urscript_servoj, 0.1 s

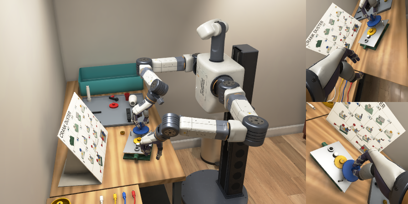R joints 91 2 -89 99 54 -94 94, 494 121 109, 0 0 -100, 100 3 0, 5, tips 15 36 124, 23 56 126, 7 57 125, -10 43 56, -22 41 51. L joints 84 85 -78 99 113 -66 -40, 489 411 132, 0 0 -100, -64 77 0, 40, tips 15 -20 124, 23 -75 125, 6 -75 125, -10 -41 65, -22 -39 59. Torso joints 612. Base. Camera 677 1453 926, -16 -88 -45, -98 20 -2
servoj([1.5932, 0.0334, -1.5596, 1.7316, 0.9467, -1.6392, 1.6440]) # right
rq_move(241) # right
set_thumb([0.015, 0.036, 0.124]) # right
set_index([0.023, 0.056, 0.126]) # right
set_middle([0.007, 0.057, 0.125]) # right
set_ring([-0.010, 0.043, 0.056]) # right
set_little([-0.022, 0.041, 0.051]) # right
servoj([1.4712, 1.4813, -1.3629, 1.7349, 1.9767, -1.1572, -0.6903]) # left
rq_move(149) # left
set_thumb([0.015, -0.020, 0.124]) # left
set_index([0.023, -0.075, 0.125]) # left
set_middle([0.006, -0.075, 0.125]) # left
set_ring([-0.010, -0.041, 0.065]) # left
set_little([-0.022, -0.039, 0.059]) # left
set_torso([0.612])
set_base([0.000, 0.000, 0.0000])

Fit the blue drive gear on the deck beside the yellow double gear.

servoj([1.5924, 0.0356, -1.5613, 1.7380, 0.9382, -1.6374, 1.6504]) # right
rq_move(255) # right
set_thumb([0.017, 0.049, 0.120]) # right
set_index([0.022, 0.048, 0.123]) # right
set_middle([0.006, 0.050, 0.122]) # right
set_little([-0.021, 0.041, 0.052]) # right
rq_move(148) # left
set_thumb([0.015, -0.019, 0.124]) # left
set_little([-0.021, -0.039, 0.059]) # left
set_base([0.000, 0.000, 0.0001])
